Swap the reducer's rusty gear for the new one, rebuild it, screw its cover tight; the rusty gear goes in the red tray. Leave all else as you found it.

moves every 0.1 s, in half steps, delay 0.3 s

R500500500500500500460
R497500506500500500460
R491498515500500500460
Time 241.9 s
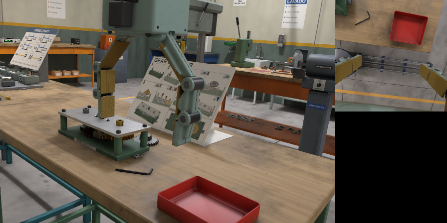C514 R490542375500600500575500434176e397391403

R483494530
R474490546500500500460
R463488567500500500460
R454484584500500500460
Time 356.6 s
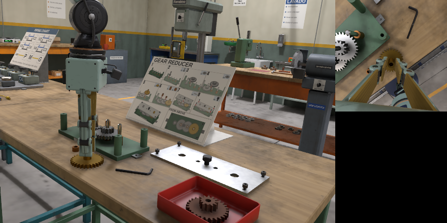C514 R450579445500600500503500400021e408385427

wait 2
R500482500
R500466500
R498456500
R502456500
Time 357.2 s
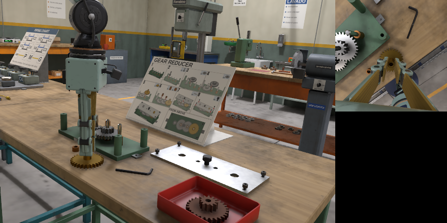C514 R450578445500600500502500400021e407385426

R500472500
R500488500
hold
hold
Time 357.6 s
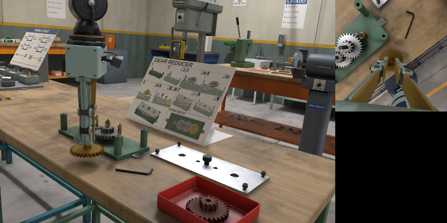C514 R449570445500600500502500400021e400380423

R500484500
R500466500
R500440500
R500422500
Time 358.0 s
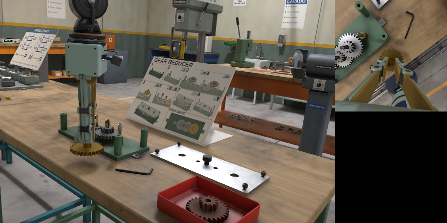C514 R450569445500600500502500400021e399380423

R500424502
R507440509
R516468523500498500500
R526488539
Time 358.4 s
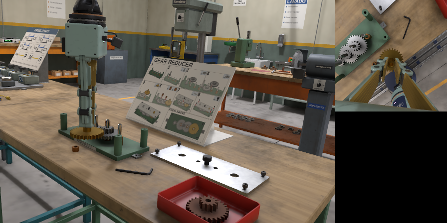C514 R449554445500600500502500400021e386374418

R539504559
R547506573
R552506580502498498500
R548506575
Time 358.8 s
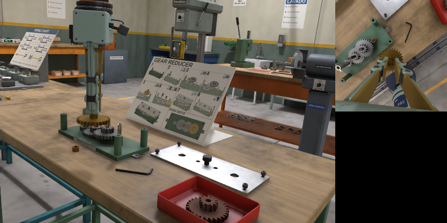C514 R455551454499600499503499400021e388375421

R540504561
R529502545
R514502525
R507506509
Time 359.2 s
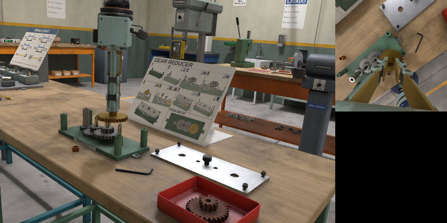C514 R465553470499600499504499400021e397381431

R502514500
R500518500
R500518500
R498514500
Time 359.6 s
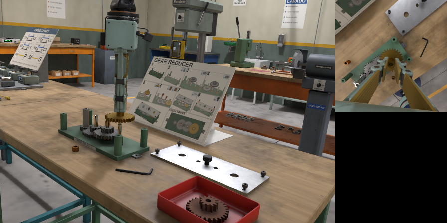C514 R467555473500600500504500400021e399382433

R500510500
R500504500
R500500500
hold
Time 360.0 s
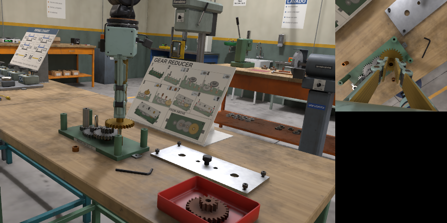C514 R467559473500600500504500400021e402384434

hold
hold
R500500500500498500500
R500502500
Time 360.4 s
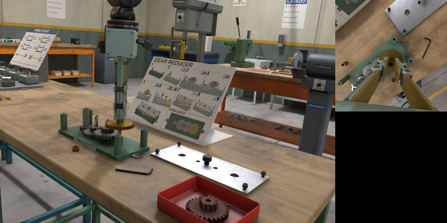C514 R467559473500600500504500400021e402384435

R500510500
R500514500
R500518500
R500518500
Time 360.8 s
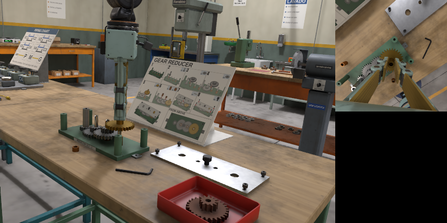C514 R467561473500600500505500400021e403385435

R500518500
R500516500
R500512500
R500506500
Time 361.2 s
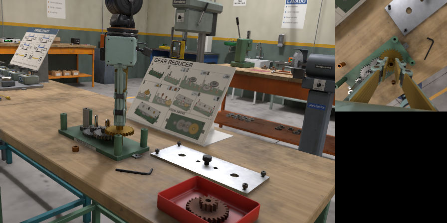C514 R467566473500600500505500400021e406387437

hold
hold
R500502500500500500514
hold
hold
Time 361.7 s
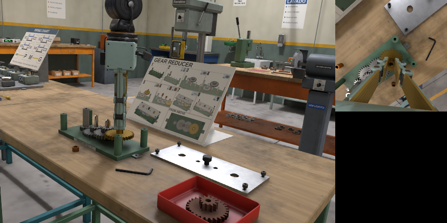C514 R467568473500600500505500400021e407388438

hold
hold
hold
hold
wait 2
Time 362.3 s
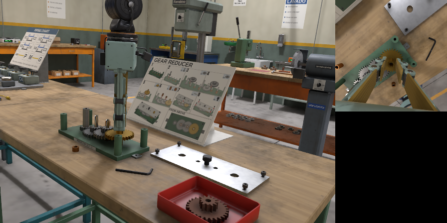C514 R468568473500600500505500400035e407388438

hold
R500486500
R500470500500500500497
R498452500
R500446502
R494460513
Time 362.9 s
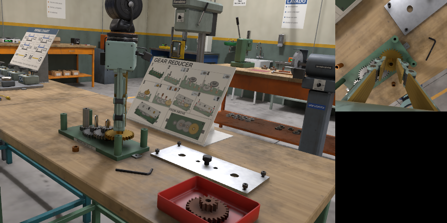C514 R467566473500600500505500400035e405386436

R489484531
R483500556
R474502573
R467504588
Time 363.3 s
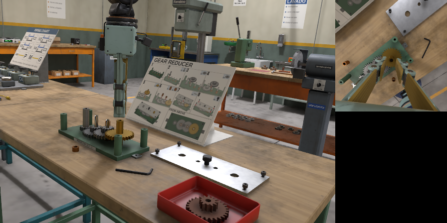C514 R466557475501600501505501400032e399383435

R466504596
R466506598
R464506597
R466504598
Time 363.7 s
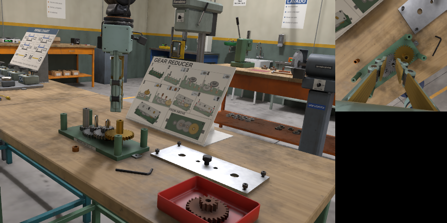C514 R460557492501600499505499400032e397385445

R466504596
R470506584
R474508569
R485516544
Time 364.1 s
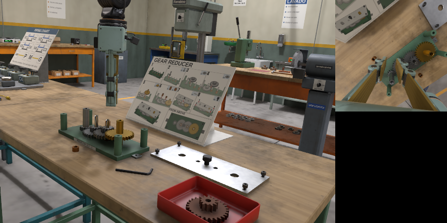C514 R453558513501600498505498400032e394389457

R491532527
R498556510
R500570502
R500562500
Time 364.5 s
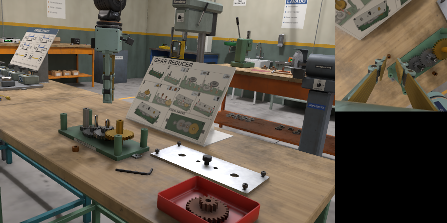C514 R448561526501600499505499400032e394393465

R500538500
R500516498
hold
hold
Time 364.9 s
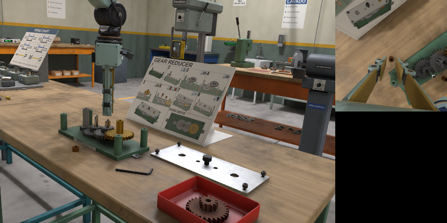C514 R448574527500600499505499400032e399398471

hold
hold
R500502500
R500508500
